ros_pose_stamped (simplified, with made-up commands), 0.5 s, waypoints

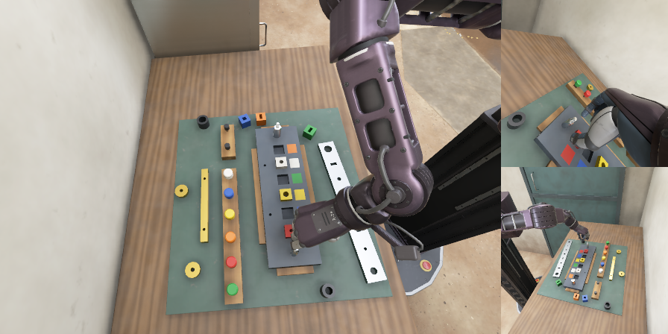R 507 -34 110, 1 0 -100, 98 -18 1, 19, tips 12 18 104, 13 61 105, 6 36 62, -9 34 55, -18 33 50. Base. Camera 630 17 599, -16 -43 -89, -91 41 -3
pose: {position: {x: 0.5072, y: -0.0343, z: 0.1102}, orientation: {x: 0.770, y: 0.638, z: 0.001, w: 0.004}}
gripper: {position: 0.0185}
thumb: {thumb_x: 0.0124, thumb_y: 0.0175, thumb_z: 0.1045}
index: {index_x: 0.0130, index_y: 0.0612, index_z: 0.1054}
middle: {middle_x: 0.0057, middle_y: 0.0361, middle_z: 0.0622}
ring: {ring_x: -0.0085, ring_y: 0.0337, ring_z: 0.0555}
little: {little_x: -0.0181, little_y: 0.0326, little_z: 0.0499}
base: {forward: 0.0000, left: 0.0000, turn_left: 0.000}

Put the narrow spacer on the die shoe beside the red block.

pose: {position: {x: 0.5003, y: 0.0523, z: 0.0682}, orientation: {x: 0.663, y: 0.749, z: 0.000, w: 0.000}}
gripper: {position: 0.0187}
thumb: {thumb_x: 0.0123, thumb_y: 0.0181, thumb_z: 0.1045}
index: {index_x: 0.0130, index_y: 0.0613, index_z: 0.1054}
middle: {middle_x: 0.0056, middle_y: 0.0366, middle_z: 0.0608}
ring: {ring_x: -0.0087, ring_y: 0.0338, ring_z: 0.0549}
little: {little_x: -0.0174, little_y: 0.0328, little_z: 0.0491}
base: {forward: -0.0002, left: -0.0001, turn_left: 0.000}
